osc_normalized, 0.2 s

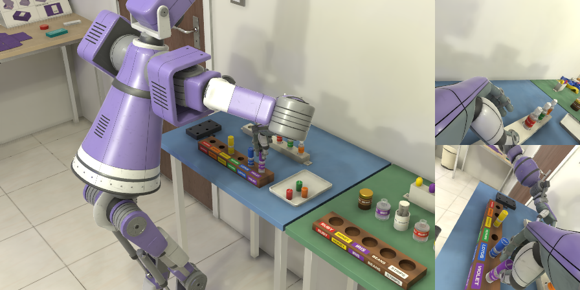R 318 -190 917, 0 0 -100, 35 94 0, 11, tips 14 34 123, 23 59 125, 5 61 125, -10 43 56. L 514 -8 885, -32 -79 -52, -93 38 0, 35, tips 14 -22 124, 24 -71 126, 6 -72 126, -10 -40 66. Base. Camera -742 -1316 1868, 53 68 -51, 78 -63 -3

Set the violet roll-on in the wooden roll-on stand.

[0.001, 0.000, -0.032, 0.000, 0.000, 0.000, 1.00, 0.000, 0.000, 0.000, 0.000, 0.000, 0.000, 0.000, 0.000, 0.000, 0.000, 0.000, 0.000, 0.000, 0.000, 0.000, 0.000, 0.000, 0.000, 0.28, 0.000, 0.000, 0.000, 0.000, 0.000, 0.000, 0.000, 0.000, 0.000, 0.000, 0.000, 0.000, 0.000, 0.000, 0.000]
